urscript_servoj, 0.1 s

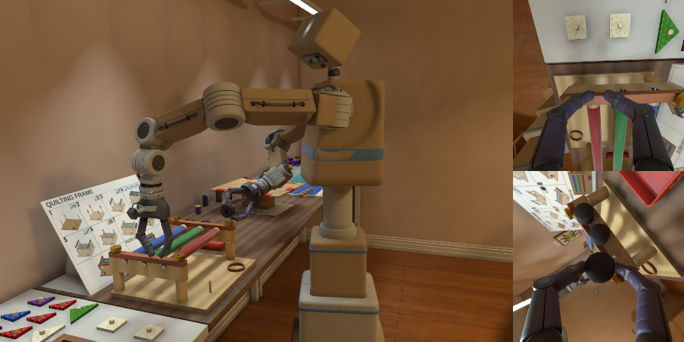R joints 57 23 -123 109 43 -33 -98, 372 35 158, 59 74 -32, -59 12 -80, 36, tips 0 -25 144, 0 28 145. L joints 99 36 -125 60 -67 21 -77, 473 426 154, 0 0 -100, 98 -22 0, 13, tips 0 16 146, 0 -14 146. Torso joints 587. Base. Camera 38 1396 548, 17 -97 -18, -99 -16 -3
servoj([1.0026, 0.4062, -2.1534, 1.8999, 0.7489, -0.5841, -1.7031]) # right
rq_move(182) # right
set_thumb([0.000, -0.025, 0.144]) # right
set_index([0.000, 0.028, 0.145]) # right
servoj([1.7264, 0.6312, -2.1841, 1.0439, -1.1608, 0.3602, -1.3378]) # left
rq_move(228) # left
set_thumb([0.000, 0.016, 0.146]) # left
set_index([0.000, -0.014, 0.146]) # left
set_torso([0.587])
set_base([0.000, 0.000, 0.0000])

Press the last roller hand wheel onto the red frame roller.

servoj([0.9896, 0.3922, -2.1567, 1.8641, 0.7672, -0.5376, -1.7206]) # right
rq_move(212) # right
set_thumb([0.000, 0.015, 0.122]) # right
set_index([0.000, -0.031, 0.101]) # right
rq_move(227) # left
set_index([0.000, -0.015, 0.146]) # left
set_base([0.000, 0.000, -0.0003])
